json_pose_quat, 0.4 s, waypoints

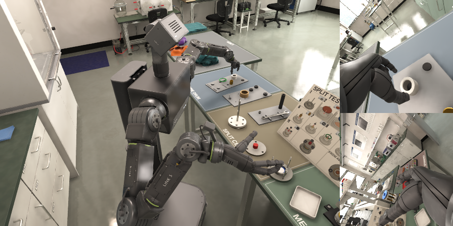R 476 -270 409, 69 73 4, 71 -65 -27, 81, tips 13 -10 103, 18 89 104, 3 90 105, -11 90 102, -24 88 86. L 237 825 67, 0 0 -100, -50 -87 0, 34, tips 13 -7 105, 13 -72 105, 5 -37 62, -8 -34 56, -18 -33 50. Base. Camera 434 -729 852, -36 72 -60, 92 39 -8
{"right": {"position": [0.476, -0.270, 0.409], "rotation": [0.373, -0.666, -0.185, -0.619], "gripper": 0.081, "thumb": [0.013, -0.010, 0.103], "index": [0.018, 0.089, 0.104], "middle": [0.003, 0.090, 0.105], "ring": [-0.011, 0.090, 0.102], "little": [-0.024, 0.088, 0.086]}, "left": {"position": [0.237, 0.825, 0.067], "rotation": [0.002, -0.966, 0.258, 0.002], "gripper": 0.034, "thumb": [0.013, -0.007, 0.105], "index": [0.013, -0.072, 0.105], "middle": [0.005, -0.037, 0.062], "ring": [-0.008, -0.034, 0.056], "little": [-0.018, -0.033, 0.050]}, "base": [0.000, 0.000, 0.000]}

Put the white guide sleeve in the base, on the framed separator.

{"right": {"position": [0.476, -0.271, 0.409]}, "left": {"position": [0.236, 0.825, 0.031], "rotation": [-0.002, -0.965, 0.262, -0.001], "gripper": 0.035, "index": [0.013, -0.073, 0.105], "little": [-0.017, -0.033, 0.049]}}
